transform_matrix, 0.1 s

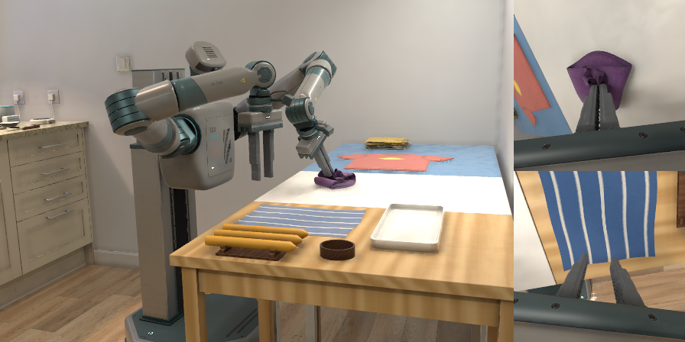R 480 -412 911, 0 0 -100, -25 -97 0, 40. L 529 -14 850, 15 57 -81, -20 -78 -59, 3. Base. Camera 1094 -1724 1183, -43 89 -18, 90 43 -3
right matrix: 0.967 -0.254 0.001 0.480 -0.254 -0.967 -0.002 -0.412 0.001 0.002 -1.000 0.911; gripper: 0.040
left matrix: 0.969 -0.202 0.146 0.529 -0.249 -0.784 0.569 -0.014 0.000 -0.588 -0.809 0.850; gripper: 0.003
base: 0.000 0.000 0.000

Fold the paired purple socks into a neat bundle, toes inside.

right matrix: 0.967 -0.254 0.001 0.480 -0.254 -0.967 -0.002 -0.412 0.002 0.002 -1.000 0.911
left matrix: 0.968 -0.203 0.149 0.528 -0.252 -0.781 0.572 -0.017 0.000 -0.591 -0.807 0.842; gripper: 0.001
